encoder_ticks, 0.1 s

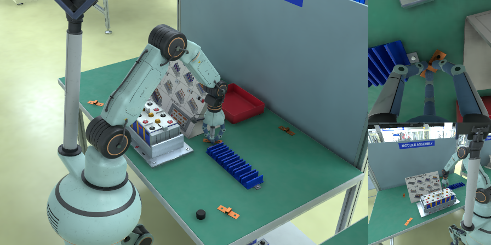R joints -6 27 107 -3 37 -39, 448 50 18, -1 -1 -100, 68 74 -1, 11, tips 0 -13 146, 13 7 146, -11 6 146. Torso joints 206. Base. Camera -502 -1191 1153, 45 70 -56, 84 -54 0
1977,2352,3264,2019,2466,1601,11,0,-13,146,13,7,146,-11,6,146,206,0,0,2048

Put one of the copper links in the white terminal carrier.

1977,2352,3264,2019,2467,1601,0,0,-10,145,8,5,144,-6,4,144,206,0,0,2048
